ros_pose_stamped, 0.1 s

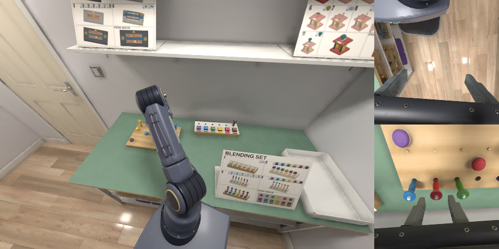R 417 -650 925, 10 -33 -94, 95 31 0, 42. L 278 209 1109, 0 0 -100, 0 100 0, 110. Base. Head -67 46. Camera 3 -76 1606, 27 -64 -72, -92 -39 0
right_pose: {position: {x: 0.4168, y: -0.6496, z: 0.9248}, orientation: {x: 0.579, y: 0.797, z: -0.104, w: 0.139}}
right_gripper: {position: 0.0423}
left_pose: {position: {x: 0.2782, y: 0.2087, z: 1.1089}, orientation: {x: 0.000, y: -1.000, z: 0.000, w: 0.001}}
left_gripper: {position: 0.1100}
base: {forward: 0.0000, left: 0.0000, turn_left: 0.000}
head: {pan: -1.171, tilt: 0.797}

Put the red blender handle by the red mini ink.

right_pose: {position: {x: 0.4177, y: -0.6513, z: 0.9218}, orientation: {x: 0.579, y: 0.797, z: -0.104, w: 0.139}}
left_pose: {position: {x: 0.2785, y: 0.2086, z: 1.1089}, orientation: {x: 0.000, y: -1.000, z: 0.000, w: 0.000}}
head: {pan: -1.169, tilt: 0.797}
